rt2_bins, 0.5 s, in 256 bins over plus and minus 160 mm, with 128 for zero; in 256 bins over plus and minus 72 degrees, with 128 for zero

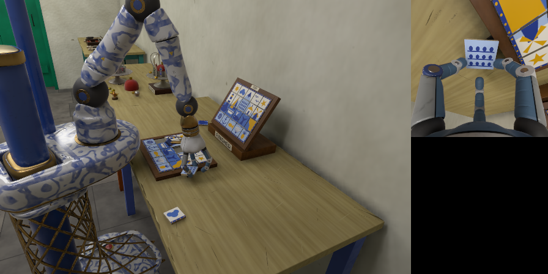R 286 -290 51, 9 -14 -99, 100 5 8, 47, tips 0 -35 147, 29 21 146, -20 12 144. Base. Camera -302 -875 626, 65 60 -47, 70 -72 4

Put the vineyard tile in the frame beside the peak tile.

0 138 163 138 124 126 73 198 128 128 128 128 128 128 128 128 128 128 128 128
